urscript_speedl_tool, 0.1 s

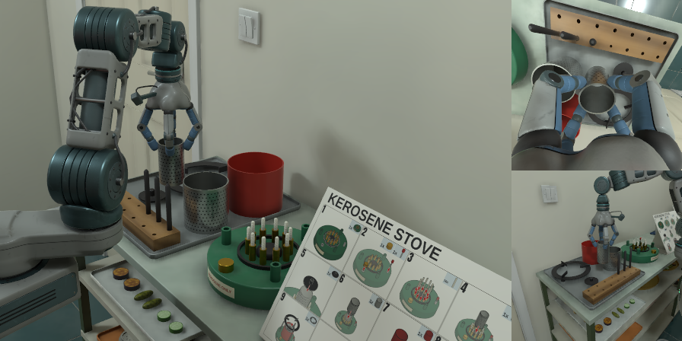R -196 563 1456, 0 100 0, -7 0 100, 57, tips 0 -37 157, 38 0 157, 0 38 157, -37 0 157. Camera 752, 1 40 92, 100 -2 0

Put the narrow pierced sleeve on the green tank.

speedl(in_tool([-0.081, -0.126, -0.157, 0.00, 0.00, 0.00]), a=5)
rq_move(188)
set_thumb([0.000, 0.000, 0.000])
set_index([0.000, 0.000, 0.000])
set_middle([0.000, 0.000, 0.000])
set_ring([0.000, 0.000, 0.000])
